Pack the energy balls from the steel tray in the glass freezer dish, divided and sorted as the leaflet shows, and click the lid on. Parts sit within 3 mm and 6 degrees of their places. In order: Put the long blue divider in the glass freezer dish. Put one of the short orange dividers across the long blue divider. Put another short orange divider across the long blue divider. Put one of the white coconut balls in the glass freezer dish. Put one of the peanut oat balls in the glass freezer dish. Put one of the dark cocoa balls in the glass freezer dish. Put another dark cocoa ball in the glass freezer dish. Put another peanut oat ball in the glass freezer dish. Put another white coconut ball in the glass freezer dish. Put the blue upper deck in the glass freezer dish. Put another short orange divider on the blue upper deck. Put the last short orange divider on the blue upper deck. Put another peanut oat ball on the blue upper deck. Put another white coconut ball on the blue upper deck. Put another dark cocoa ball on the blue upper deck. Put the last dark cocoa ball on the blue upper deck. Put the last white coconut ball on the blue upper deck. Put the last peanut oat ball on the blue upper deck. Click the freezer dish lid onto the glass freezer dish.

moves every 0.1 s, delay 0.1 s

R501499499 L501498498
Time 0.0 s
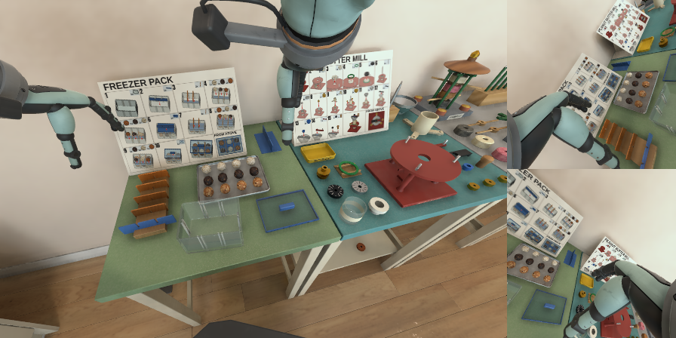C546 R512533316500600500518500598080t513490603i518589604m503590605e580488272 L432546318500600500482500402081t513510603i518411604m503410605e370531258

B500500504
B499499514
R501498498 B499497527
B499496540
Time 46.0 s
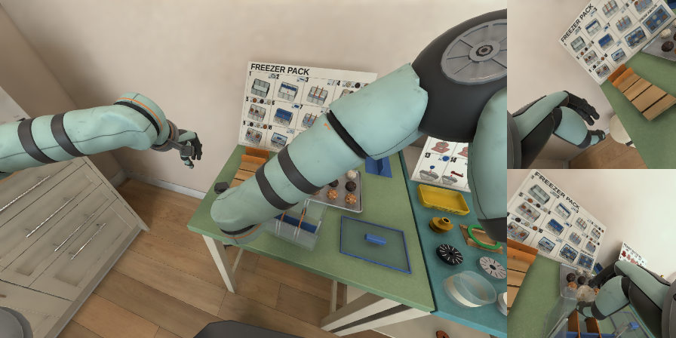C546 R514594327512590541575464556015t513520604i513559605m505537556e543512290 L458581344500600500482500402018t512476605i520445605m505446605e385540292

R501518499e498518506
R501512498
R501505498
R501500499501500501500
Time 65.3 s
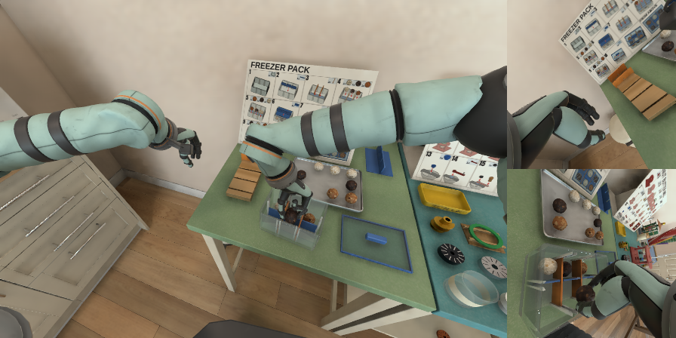C546 R520598313486593465596521518015t513520605i513558605m505537556e564520294 L458580344500600500482500402018t512476605i520445605m505446605e385540291

R501516498
R500508499501500500500
R500501499
hold
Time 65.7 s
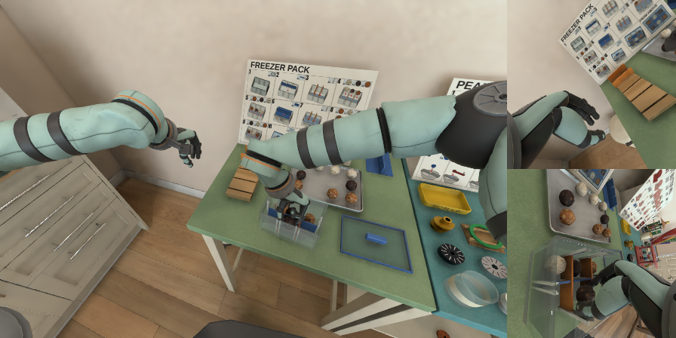C546 R520606313486593466596521518015t513520604i513559605m505537556e563526296 L458580343500600500482500402018t512476605i520445605m505446605e385540291

hold
Rt500502500i500497500
R501497498t499500500i500499500
R501496498t500499500i500501500
R500494499t500498500i500501500
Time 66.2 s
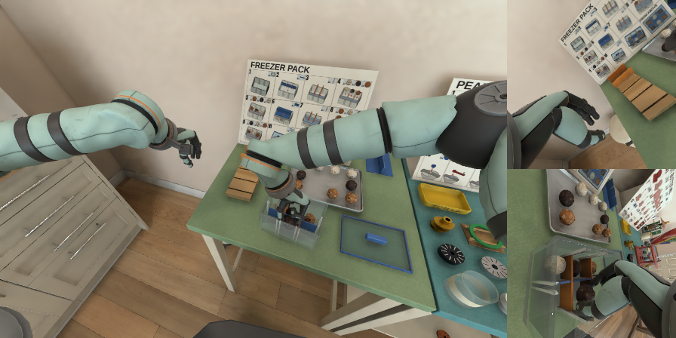C546 R520606312486593466596521518015t513520605i512560606m505537556e563525296 L458580344500600500482500402018t512476605i520445605m505446605e385540291

R500487499t500497500i500502500e502497499
R501479499t500495500i500502500
R501472498t499492500i500505500m500500502
R501469499t499491500i500504500m500500504
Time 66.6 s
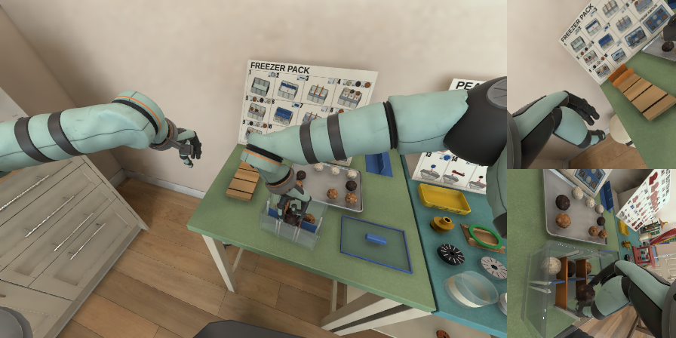C546 R520602313486593466596521518016t514520604i512562606m505537556e564523295 L458581344500600500482500402018t512476605i520445605m505446605e385540291

R504473509503499502500t499494500i500502500m500500505
R508480520506498505500t500498500m500500504
R513491532508498507500t500501500m500500503
R517501542509498508500
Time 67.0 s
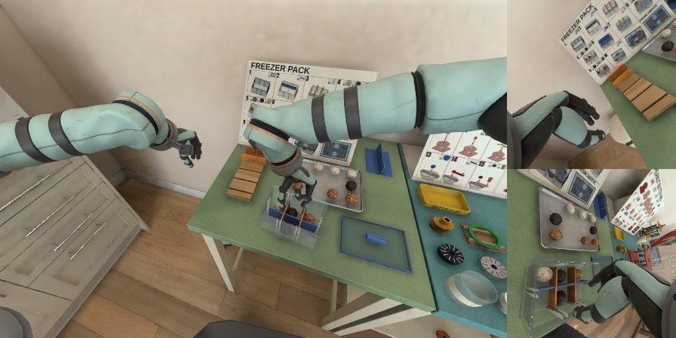C546 R521590318483594470595524521026t513512604i512565606m505537561e567516293 L458581344501600500482500402018t512476605i520445605m505446605e385540291

R519510546510498508500
R518516545511498508500
R516521540511498508500
R514525534510498508500
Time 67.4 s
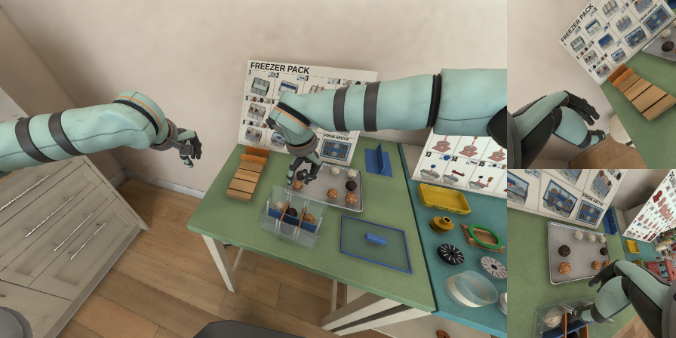C546 R528594337473594482591532527025t513513604i512565606m505537562e573521293 L458581344500600500482500402018t512476605i520445605m505446605e385540291

R509525521508498506500
R505520508505499503500
R502511502503500501500
hold
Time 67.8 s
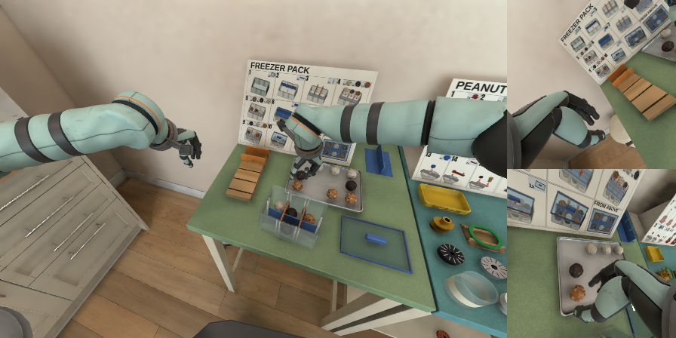C546 R531604348465593491587536533025t513513604i512565606m505537562e577530294 L458581344500600500482500402018t512476605i520445605m505446605e385540291

hold
hold
R501513499t500503500i500496500
R501524499t500505500i500494500
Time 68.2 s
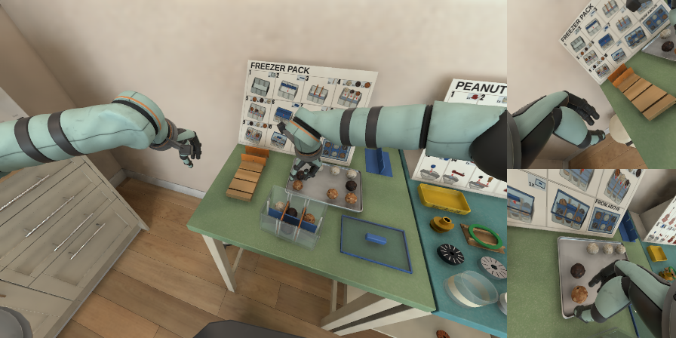C546 R531605348465593492587536533025t513513604i512565606m505537562e577531295 L458581344500600500482500402018t512476605i520445605m505446605e385540291

R500519499i500494500
R500507498t500504500i500493500
R501501498t500504500i500493500
Rt500504500i500496500
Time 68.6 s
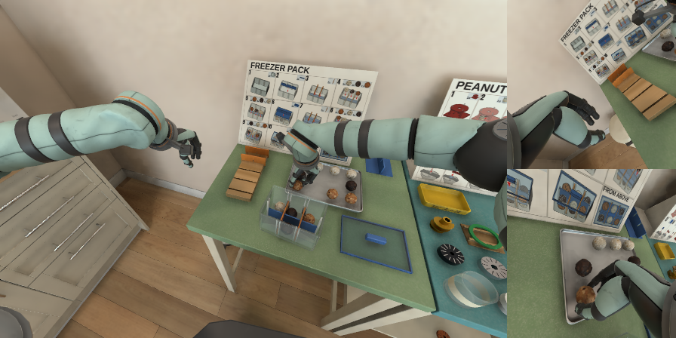C546 R531613348465593492587536533018t513517604i513559606m505537562e576536295 L458581344500600500482500402018t512476605i520445605m505446605e385540291

Rt500503500i501496499
Rt500505499i501494498m500500497
hold
R500498499t500508499i500493499
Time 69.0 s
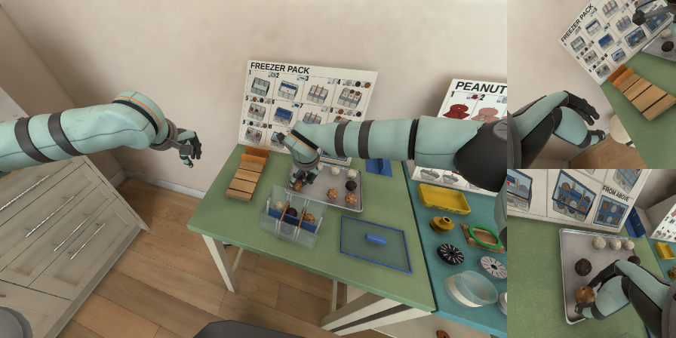C546 R532613348465593492587536533017t513518605i513557606m505537562e576536295 L458581344500600500482500402018t512476605i520445605m505446605e385540291

R500494499m500500497
R500489498
R500481496
R498474494i501492498m500500498
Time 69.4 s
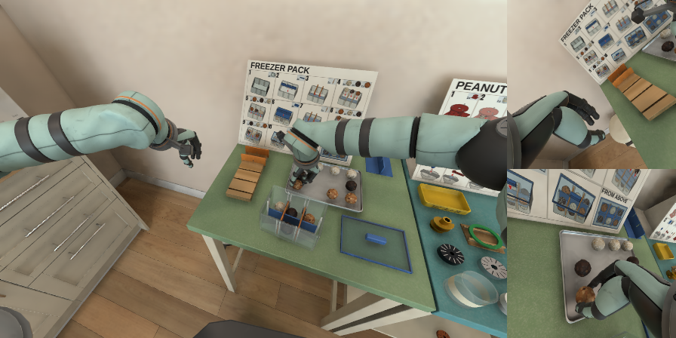C546 R531611348465593492587536533016t513518605i512557606m505537558e576535295 L458581344500600500482500402018t512476605i520445605m505446605e385540291

R493467488500501501500
R488464480
R483467472500501500500e500481496
R478473467
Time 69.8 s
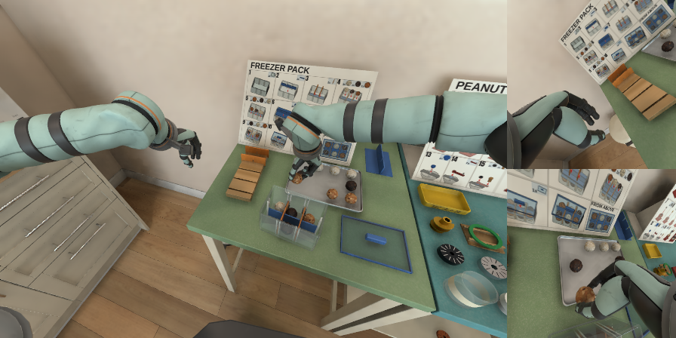C546 R528598343464593493587536533016t513518605i512557606m505537556e578525293 L458581344500600500482500402018t512476605i520445605m505446605e385540291

R476479464499501500500
R475484463499501500500
R475490463
R477496466499501500500
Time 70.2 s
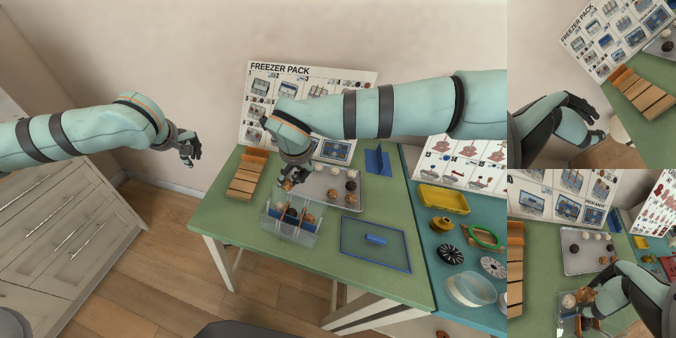C546 R518589329464593494588536532016t513518605i512557606m505537556e576519292 L458581344500600500482500402018t512476605i520445605m505446605e385540291

R483501474
R490504483
R496503491
hold
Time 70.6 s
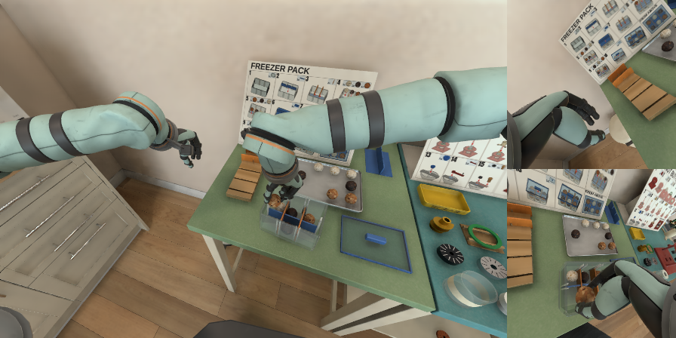C546 R510590318464593494588536530016t513518605i512557606m505537556e572518293 L458581344500600500482500402018t512476605i520445605m505446605e385540291

hold
hold
R500510499
R501522500
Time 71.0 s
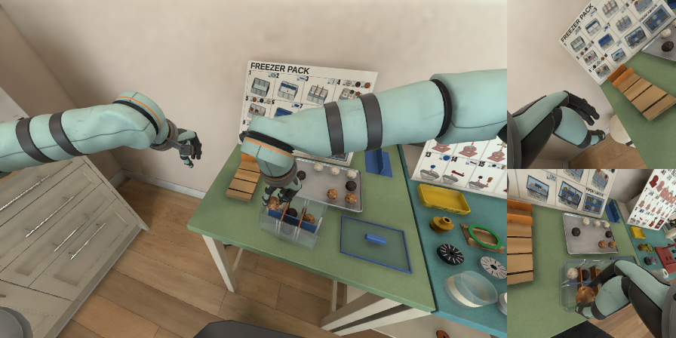C546 R510590317464593493588536530016t513518605i512557606m505537556e572518293 L458581344500600500482500402018t512476605i520445605m505446605e385540291

R502527500
R501527499
R501523499
R501516499
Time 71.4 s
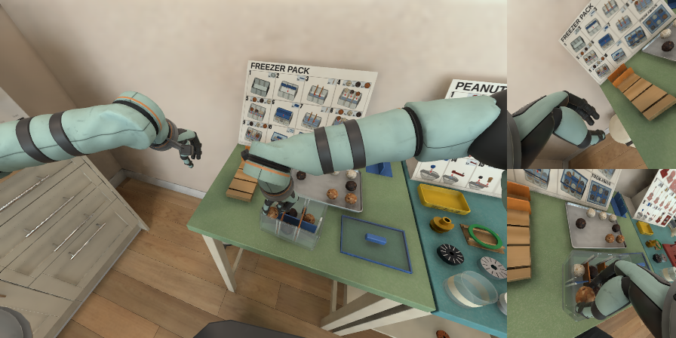C546 R510603318464593493588536530016t513518605i512557606m505537556e571525295 L458581344500600500482500402018t512476605i520445605m505446605e385540291

R501507498
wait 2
Rt500505499i501495499
R500498499t500502500i500498500
R500496499t500499500i500501500
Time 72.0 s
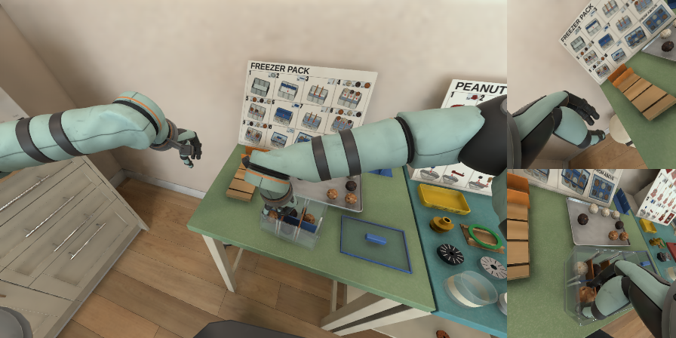C546 R510606318464593493588536530016t513518605i512557606m505537556e570528296 L458581344500600500482500402018t512476605i520445605m505446605e385540291

R501493499t500499500i500501500
R501486498t500498500i500502500
R501479498t500497500i500502500
R501472499t500494499i500507499m500500501
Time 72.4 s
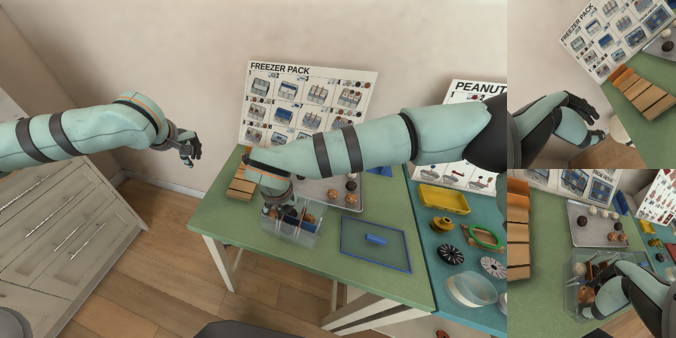C546 R510604318464593493588536530018t513517605i512559606m505537556e571526295 L458581344500600500482500402018t512476605i520445605m505446605e385540291

R502468500t499492499i500507499m500499503e503483495
R508469505t500495499m500500505e509485494
R517475513500499500500t500499500i501502500
R528484522499499500500t500502500m500500503
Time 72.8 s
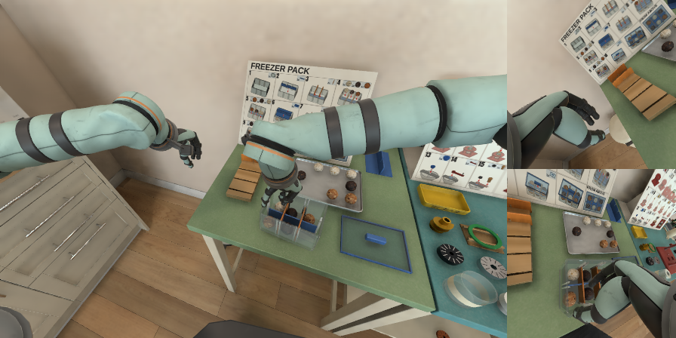C546 R510592318464593493588536531026t513511604i512565605m505536558e573519293 L458581344500600500482500402018t512476605i520445605m505446605e385540291

R536492529499499499500m500500502
R540499531t500502500
R540502531500499500500
R539505531499499500500
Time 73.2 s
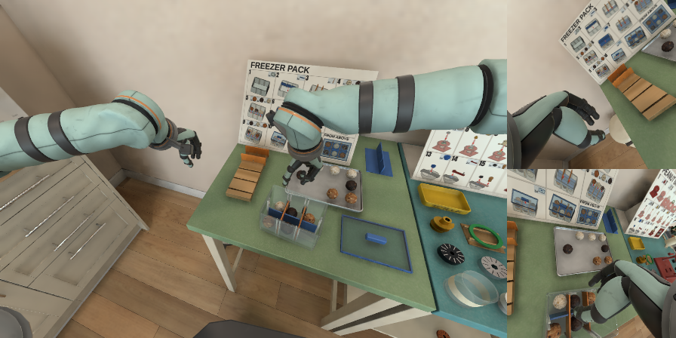C546 R525587331465593491588536531026t513512604i513566605m505536562e581517290 L458581344500600500482500402018t512476605i520445605m505446605e385540291

R540508531499499499500
R539509532
R539511531
R539514531500499499500
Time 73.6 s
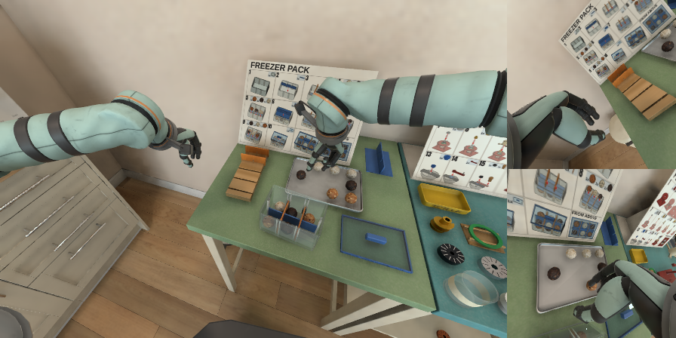C546 R542590345465593489587536532025t513513604i513566605m505537562e586521289 L458580344500600500482500402018t512476605i520445605m505446605e385540291

R538516530
R535519528500499500500
R530521524
R520521515501499499500
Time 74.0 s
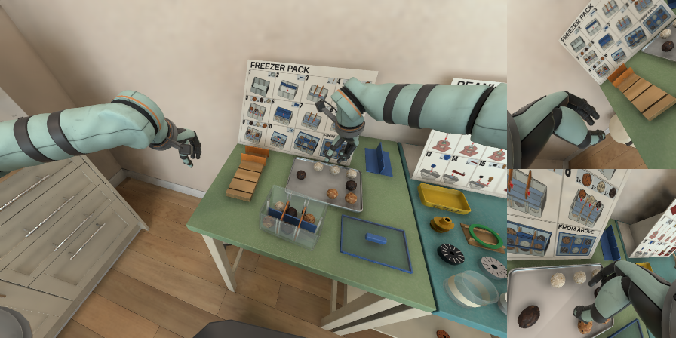C546 R559598359465593487587537533025t513513604i513566605m505537562e586529291 L458580344500600500482500402018t512476605i520445605m505446605e385540291

R509518506
R503510501
hold
hold
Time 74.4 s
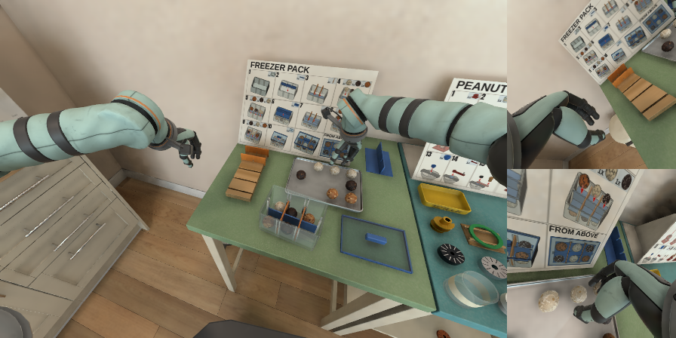C546 R564605363466593487587536533025t513513604i513566605m505537562e584535293 L458580343500600500482500402018t512476605i520445605m505446605e384540291

hold
R500512499t500503500i500497500
R500524499t500505500i500495500
R501518499
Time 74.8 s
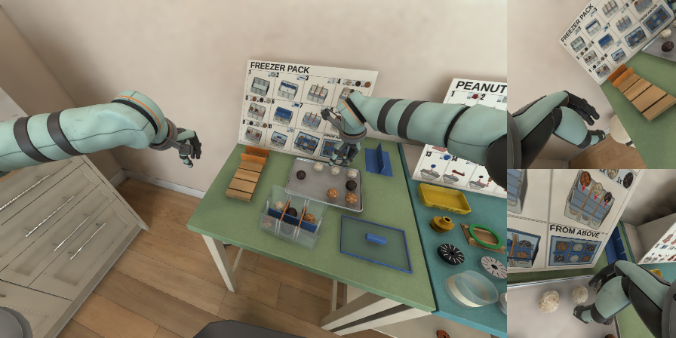C546 R564608364466593487587536534025t513513604i513565605m505537562e584537293 L458580344500600500482500402018t512476605i520445605m505446605e385540291

R501507498t500504500i500495500
Rt500503500i500495500
R500499498t500503500i500495500
Rt500504500i500497500
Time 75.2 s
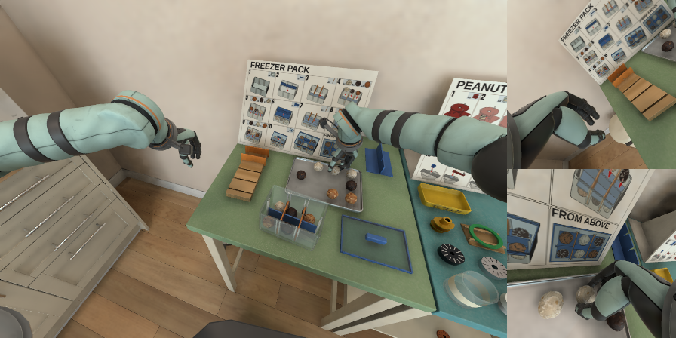C546 R564613364466593487587536534017t513518604i513560605m505537562e583540293 L458580343500600500482500402018t512476605i520445605m505446605e384540291

Rt500503499i500497499
Rt500505499i500495499m500500498
Rm500500497
R501495498t500506499i500494499
R501490498m500500497
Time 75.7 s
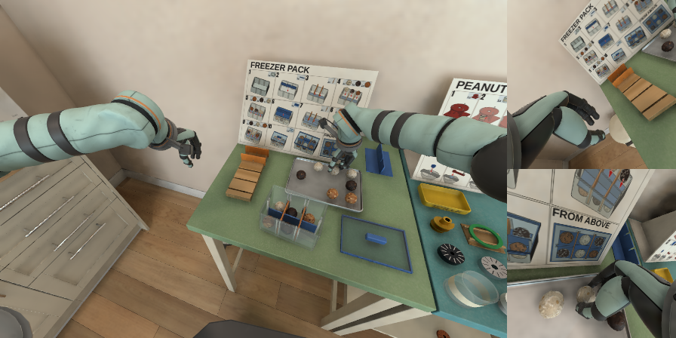C546 R564613364466593487587536534016t513519604i513558605m506537560e583540293 L458581343500600500482500402018t512476605i520445605m505446605e385540291

R500484498500495500500i501494499m500500497
R498480497500490500500
R496476493500486500500
R494472489500483500500
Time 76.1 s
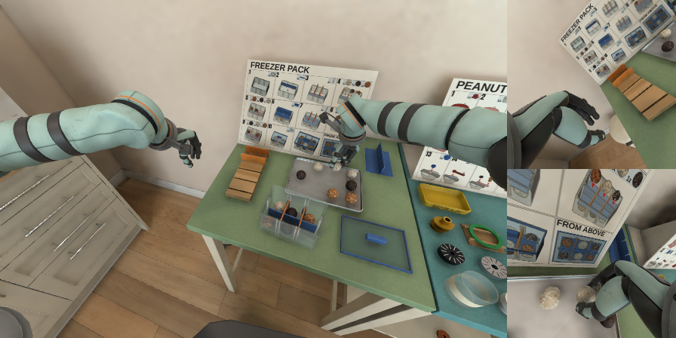C546 R564606363468593484583536542015t512519604i513558605m506537557e585536292 L458580343500600500482500402018t512476605i520445605m505446605e385540291

R492473484500482500500
R489475481500482500500
R488479478499482500500
R486482476499481501500
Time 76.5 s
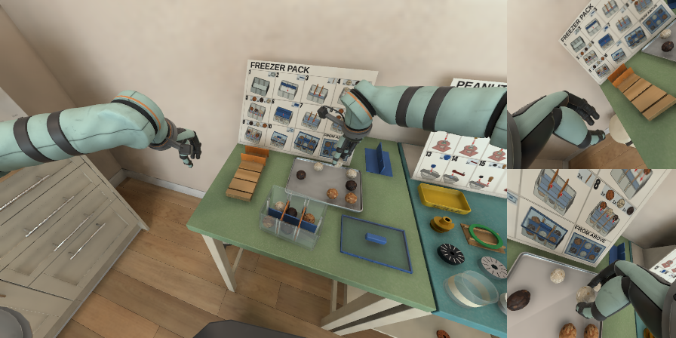C546 R559595356474594477569535564015t512519604i513558605m506537557e591527289 L458580344500600500482500402018t512476605i520445605m505446605e384540291

R485485475499481501500
R485487474499482500500
R484489473499482500500
R483490473500481501500
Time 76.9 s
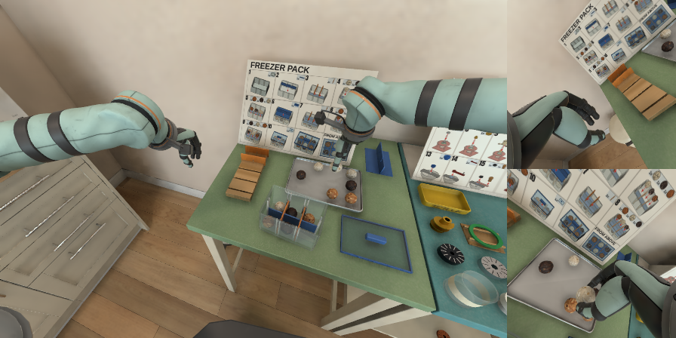C546 R553590345482594470548535580015t512519604i513558605m506537557e596520284 L458580344500600500482500402018t512476605i520445605m505446605e384540291

R483492473499481501500e507498495
R483494472499482500500
R483496472499482500500
R483497472499482500500
